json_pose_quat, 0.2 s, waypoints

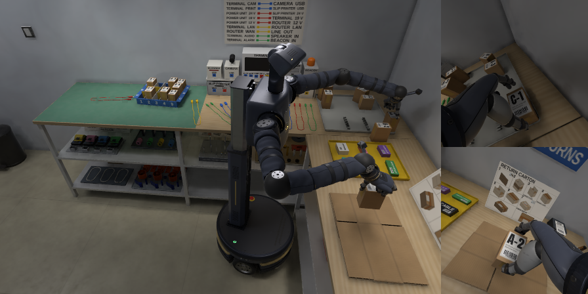R 527 -273 230, -6 25 -97, 98 22 0, 73, tips 15 2 125, 24 91 126, 6 91 125, -10 43 56, -22 42 51. L 684 545 136, 25 6 -97, 21 -98 0, 89, tips 15 5 124, 24 -99 125, 6 -99 126, -10 -40 66, -21 -39 59. Base. Camera 266 -1222 1091, -30 72 -62, 93 36 -3
{"right": {"position": [0.527, -0.273, 0.230], "rotation": [0.102, -0.620, -0.774, -0.082], "gripper": 0.073, "thumb": [0.015, 0.002, 0.125], "index": [0.024, 0.091, 0.126], "middle": [0.006, 0.091, 0.125], "ring": [-0.010, 0.043, 0.056], "little": [-0.022, 0.042, 0.051]}, "left": {"position": [0.684, 0.545, 0.136], "rotation": [0.014, -0.986, -0.107, -0.128], "gripper": 0.089, "thumb": [0.015, 0.005, 0.124], "index": [0.024, -0.099, 0.125], "middle": [0.006, -0.099, 0.126], "ring": [-0.010, -0.040, 0.066], "little": [-0.021, -0.039, 0.059]}, "base": [0.000, 0.000, 0.000]}

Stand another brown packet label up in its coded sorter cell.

{"right": {"gripper": 0.058, "thumb": [0.016, 0.026, 0.124], "index": [0.023, 0.079, 0.126], "middle": [0.006, 0.078, 0.123], "ring": [-0.010, 0.043, 0.055], "little": [-0.021, 0.041, 0.052]}, "left": {"position": [0.684, 0.545, 0.116], "rotation": [0.014, -0.986, -0.106, -0.129], "middle": [0.006, -0.099, 0.125], "ring": [-0.010, -0.040, 0.065]}}
